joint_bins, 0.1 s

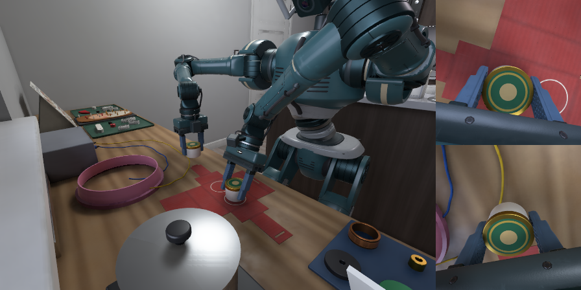R joints 92 67 -106 128 -98 78 -21, 347 -259 842, 0 0 -100, -99 13 0, 56. L joints 106 1 -127 115 -117 61 -59, 393 -7 812, 44 -1 -90, -5 -100 -2, 57. Torso joints 340. Base. Camera 744 344 1147, -60 -70 -38, -75 66 -3

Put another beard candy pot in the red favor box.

128 128 128 128 128 128 128 121 127 128 127 128 127 128 129 120 128 128 128 128
